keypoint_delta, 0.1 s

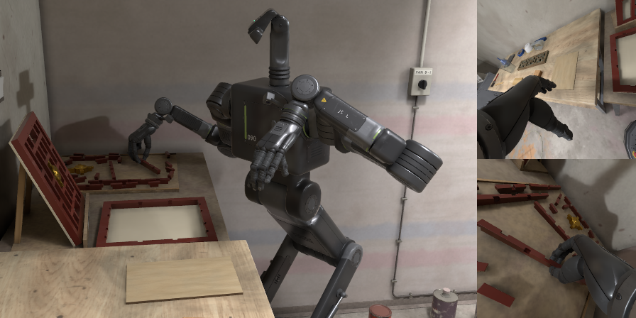R -365 613 1925, 0 100 1, -86 0 -51, 7, tips 15 35 124, 24 57 125, 6 58 125, -10 40 60, -21 40 55. L 82 416 1182, 0 100 0, 70 0 72, 96, tips 15 12 123, 21 -106 124, 4 -106 125, -13 -107 122, -28 -104 102. Base. Camera 1497, 1 30 95, 100 -2 0

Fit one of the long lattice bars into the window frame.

R503473483493500497506499503t502514496i499493497m500494498r500501497l500501498 L500500500500500500500500500 B500500500
